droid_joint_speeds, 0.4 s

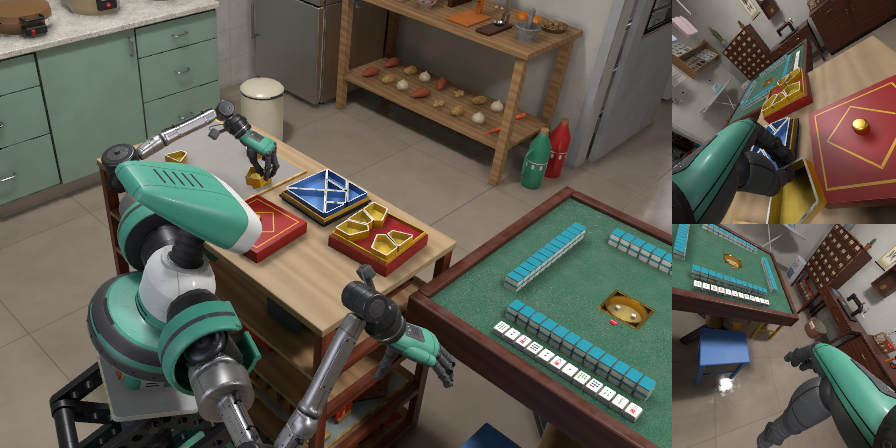R joints 128 95 -59 112 -93 108 -148, 393 -458 259, 1 1 -100, 94 -33 0, 96, tips 15 -12 123, 21 106 124, 4 106 125, -13 107 122, -28 104 102. L joints 95 100 -64 91 132 -76 -57, 464 478 115, 14 -15 -98, -67 72 -20, 0, tips 15 -39 124, 24 -51 126, 7 -53 125, -9 -41 57, -22 -41 52. Torso joints 127. Base. Camera -144 -1143 1194, 38 72 -58, 90 -43 6

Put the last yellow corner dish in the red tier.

[0.00, 0.00, 0.00, 0.00, 0.00, 0.00, 0.00, 0.00, 0.000, 0.000, 0.000, 0.000, 0.000, 0.000, 0.000, 0.000, 0.000, 0.000, 0.000, 0.000, 0.000, 0.000, 0.000, -0.11, -0.35, 0.20, 0.38, -0.88, 0.58, 1.33, 1.00, 0.000, 0.000, 0.000, 0.000, 0.000, 0.000, 0.000, 0.000, 0.000, -0.002, -0.003, -0.003, 0.000, 0.000, 0.000, 0.000, 0.000, 0.000, 0.000]
